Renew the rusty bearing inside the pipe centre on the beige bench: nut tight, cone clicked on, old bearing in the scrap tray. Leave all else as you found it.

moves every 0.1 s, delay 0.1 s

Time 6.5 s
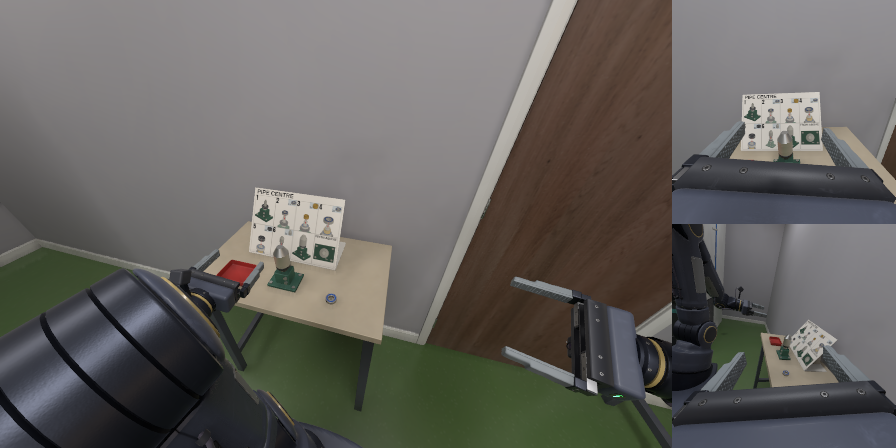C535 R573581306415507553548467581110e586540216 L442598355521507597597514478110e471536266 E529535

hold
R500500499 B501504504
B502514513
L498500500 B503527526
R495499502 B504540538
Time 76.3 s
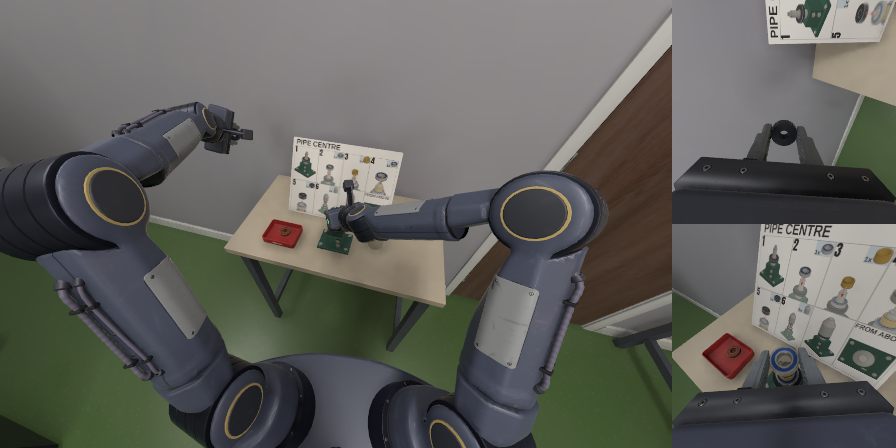C548 R502631384469557576593500537040e565548298 L425583418495553584474581447034e438539291 E507548

hold
hold
R501499498
R502499498
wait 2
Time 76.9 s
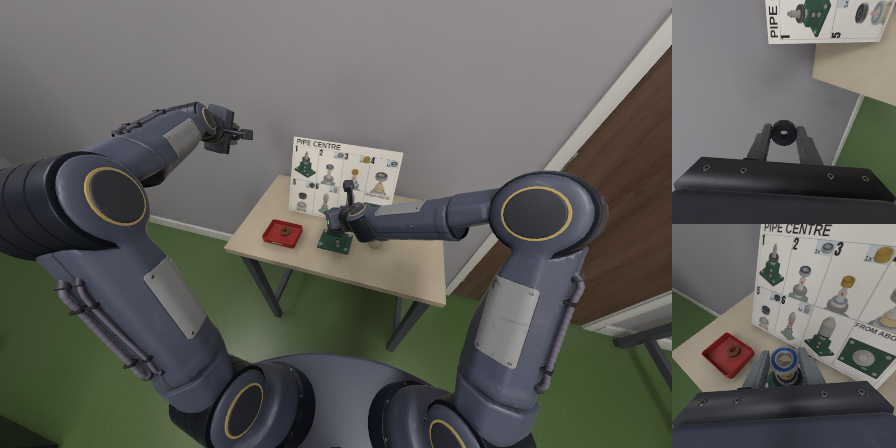C548 R502631383470557576593500537040e566548298 L425583418495553584474581447034e438539291 E507548

hold
R500504499
R500509499
R500510499
R501508499
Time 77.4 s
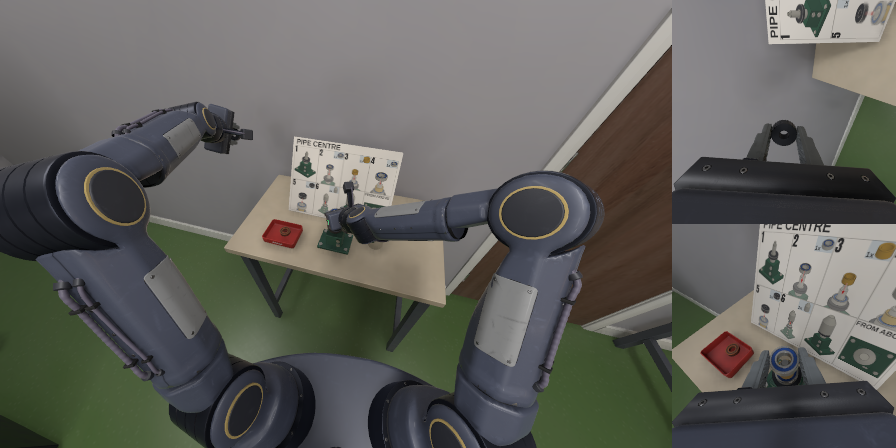C548 R502633384470557576593500537040e566549300 L425583418495553584474581447034e438539291 E507548

R501507499
R501505499
R500502499
hold
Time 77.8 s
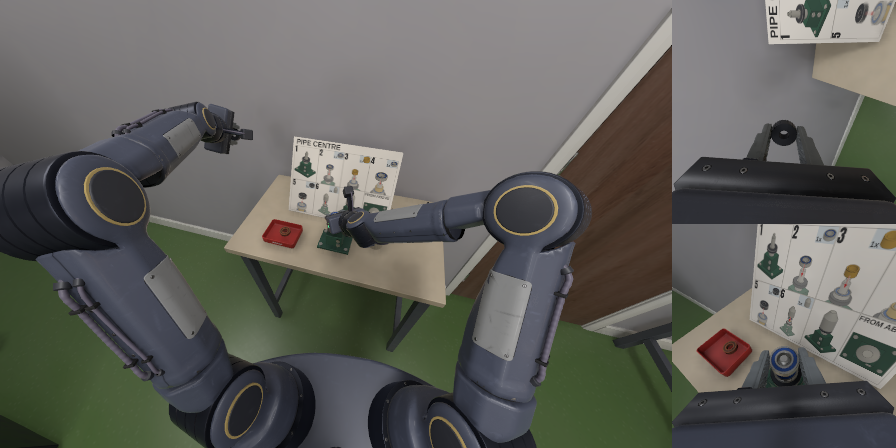C548 R502636384469557576593500537040e567552302 L425583418495553584474581447034e438539291 E507548

hold
hold
R501502499
R501505499
hold
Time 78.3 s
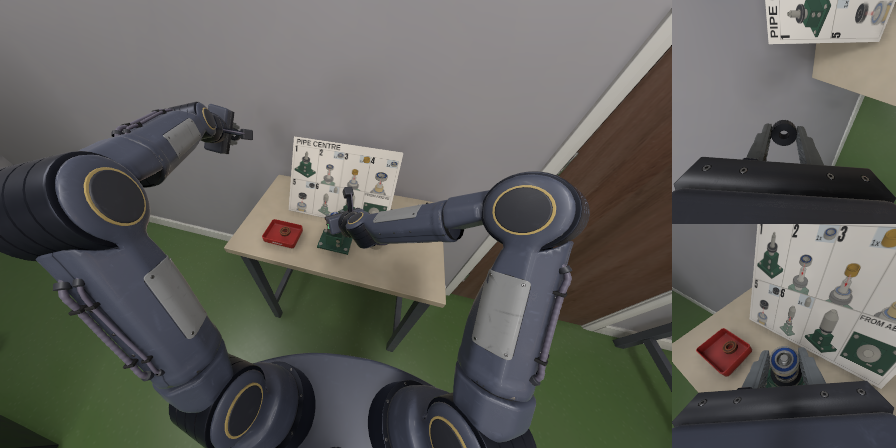C548 R502637384470557576593500537040e567552303 L425583418495553584474581447034e438539291 E507548

hold
hold
R501500499500500500520
hold
hold
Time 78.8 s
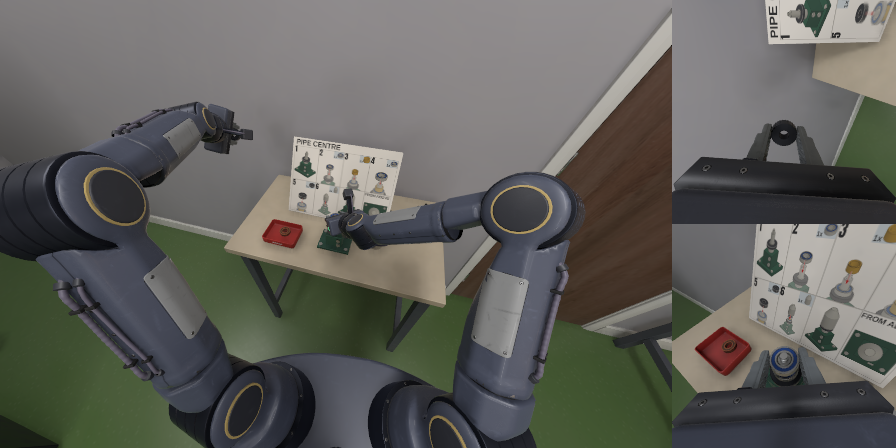C548 R502638384469557576593500537040e567553304 L425583418495553584474581447034e438539291 E507548

hold
hold
hold
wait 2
R504491491500501500500 L512504494496500500500
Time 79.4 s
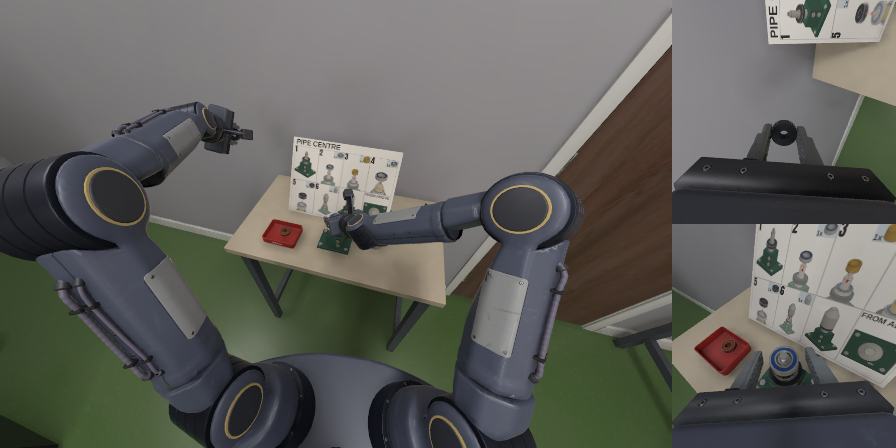C548 R502638384469557576593500537060e567553304 L425583418495553584474581447034e438539291 E507548

R509482482500502500500 L525510488492500500500
R515474472500504500500 L540516481487500499500
R520472467501505500500 L546519478485500499500
R525474465501505500500 L549522477483500499500
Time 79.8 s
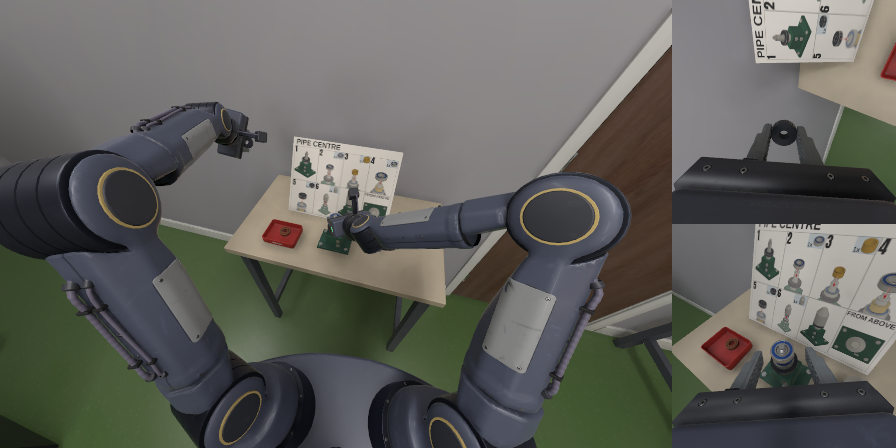C548 R506631376473557577594500533060e569547296 L437589413496565576475573437034e443538291 E507548

R530480465500505500520 L550523477483500499500
R534494473500505500500 L550523477483500499500
R537509482500505500500 L550524476483500499500
R538525493500505500500 L550525476482500499500
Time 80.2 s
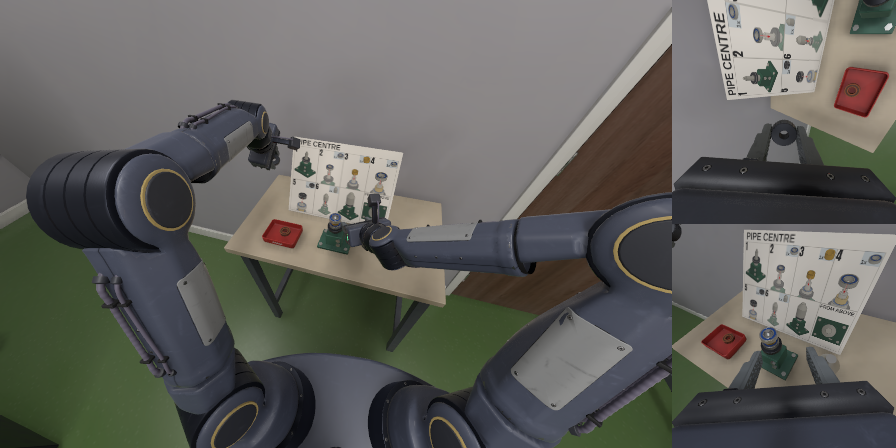C548 R519625363478556580596500527070e576540280 L458599404497581558476556421034e452537292 E507548

R535535501500505500500 L549526477482500499500
R531542508500506500500 L548527477482500499500
R527544512500506500500 L548528476483500499500
R523543514501505500500 L547529476483501499500
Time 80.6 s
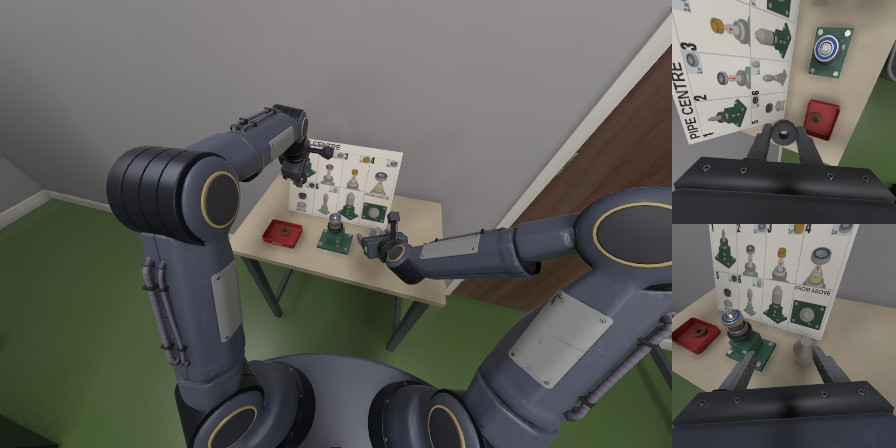C548 R533640365484557581598500519080e582545287 L478610394497594535477534409034e462540297 E507548

R520540514501505500500 L545530477483501499500
R515533511500504500500 L541533479483500498500
R510523507500503500500 L536535481484500498500
R505511502 L525530485487500499500
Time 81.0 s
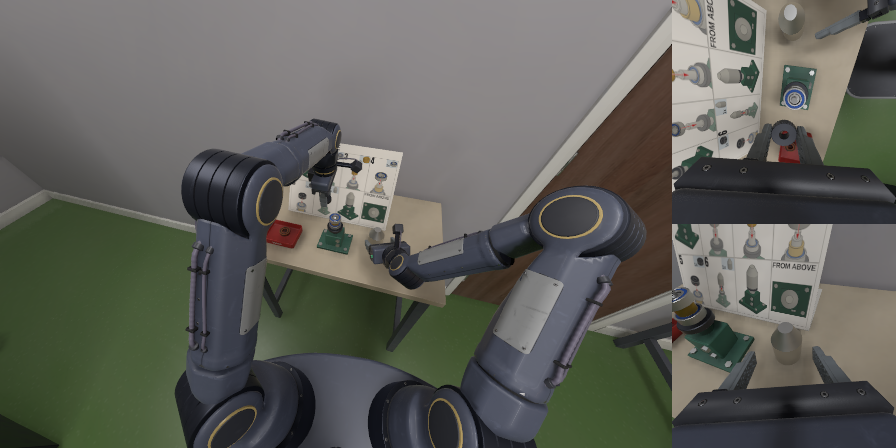C548 R540656370489556582599500513080e587558301 L496624385499599511477511403034e472545304 E507548

L516523489491500499500
L506512495496500499500
hold
L499499499500500500500
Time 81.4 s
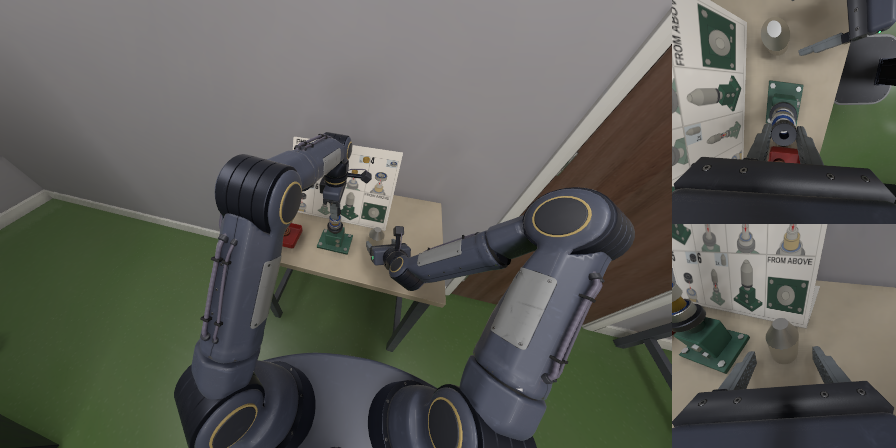C548 R541658371490556582599500512080e587561304 L502633382500600500477500403034e477551310 E507548

hold
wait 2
R499499500e495498501 L499499500
R498499500e495498502 L498499500
Re498500502
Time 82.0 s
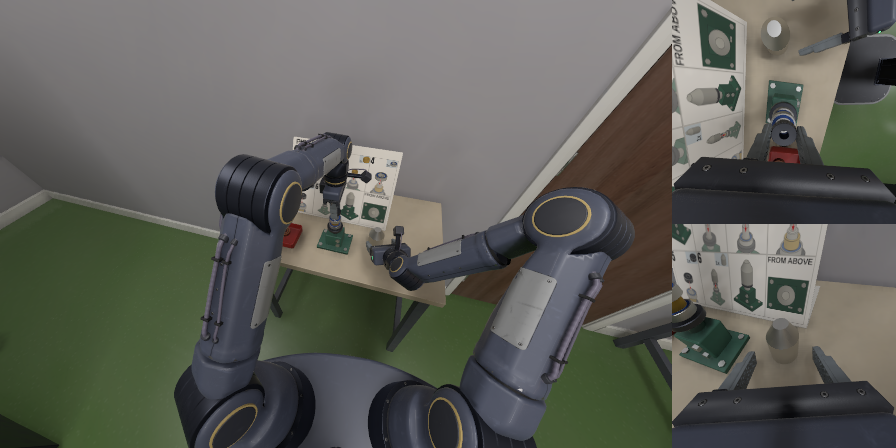C548 R541658371490556582599500512080e586560304 L502633382500600500477500403034e477551311 E507548

hold
hold
L500503499
L500508499
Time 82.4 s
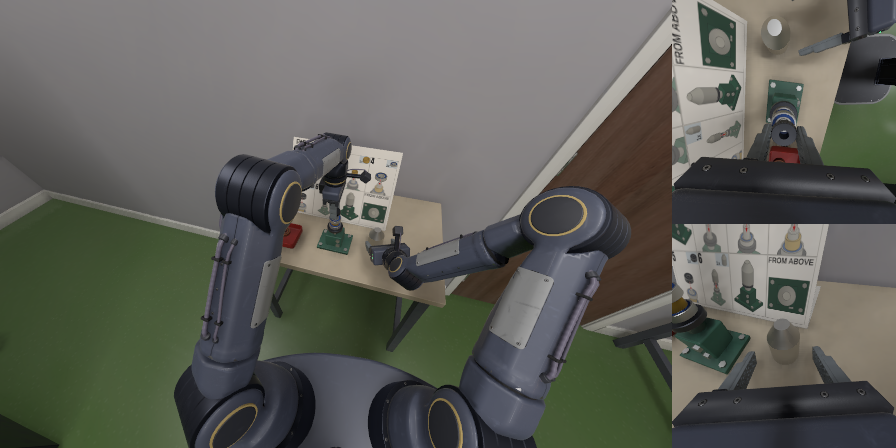C548 R541658371490556582599500512080e586560304 L502633382500600500477500403034e477551311 E507548

L500509499
L499506499
hold
hold
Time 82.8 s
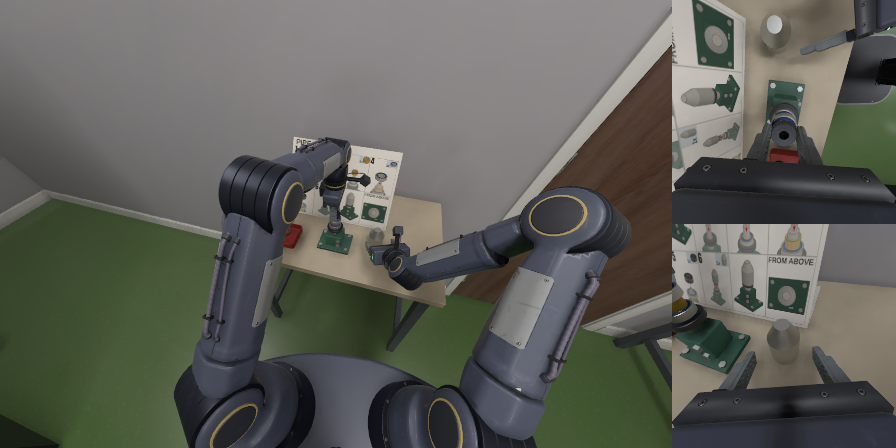C548 R541658371490556582599500512080e586560304 L502636382500600500477500403034e478552311 E507548

L500501499500521500500
L500501499500542500500
L500501499500552500500
L500501498500553500500
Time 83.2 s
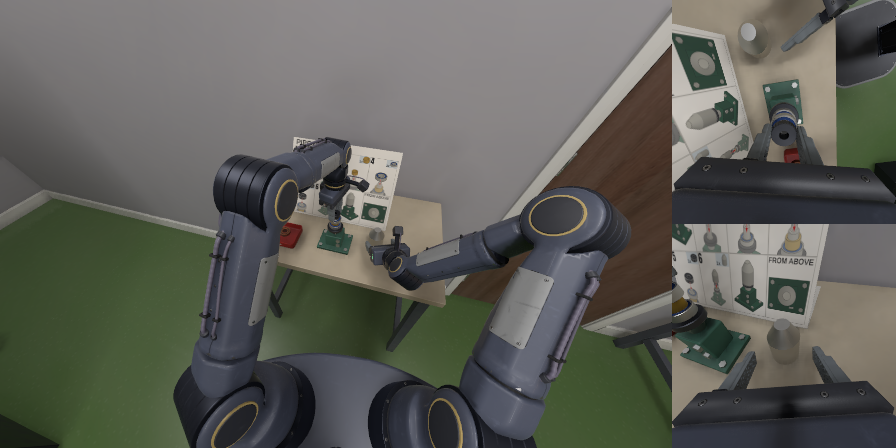C548 R541658371490556582599500512080e586560304 L502636382500600500442500418034e476552313 E507548

L500501498500553500500
L500501498500554500500
L500501498500553500500
L500501498500552500500
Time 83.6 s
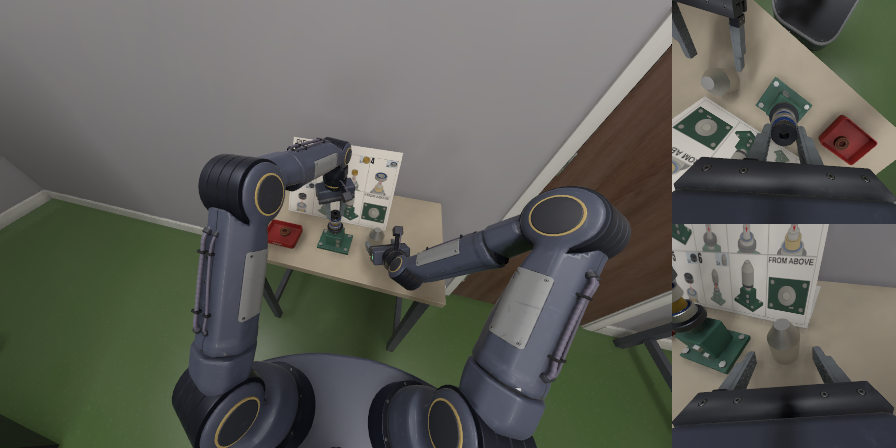C548 R541658371490556582599500512080e586560304 L502636382500600500402500481034e470552315 E507548

L500501498500552500500
L500501498500552500500
L500501498500554500500
L500501498500553500500
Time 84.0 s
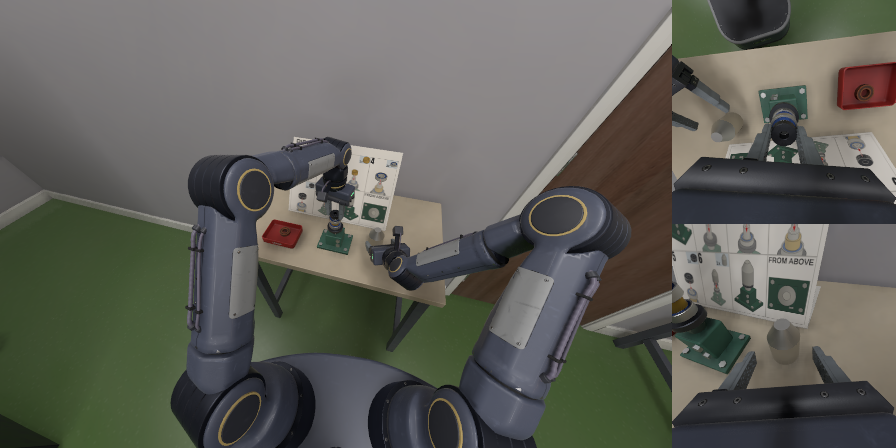C548 R541658371490556582599500512080e586560304 L502636382500600500415500553034e465553317 E507548

L500501498500553500500
L500501498500552500500
L500501498500554500500
L500501498500553500500
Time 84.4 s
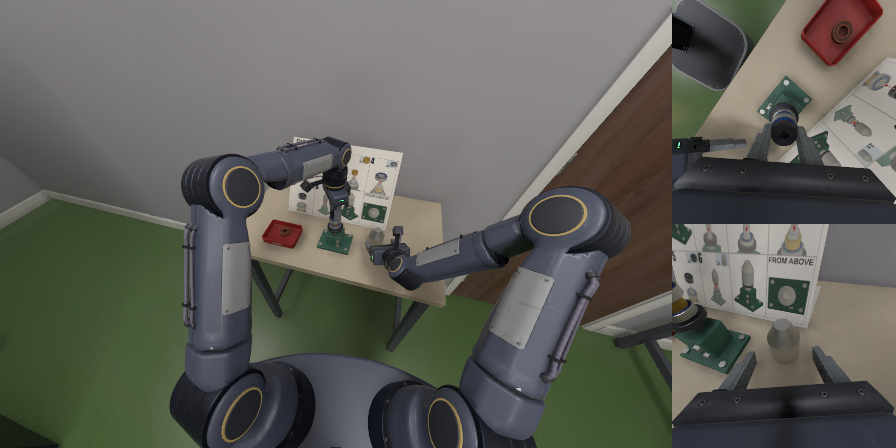C548 R541658371490556582599500512080e586560304 L502636382500600500476500597034e460555319 E507548

L500501498500552500500
L500501498500553500500
L500501498500553500500
L500501498500553500500
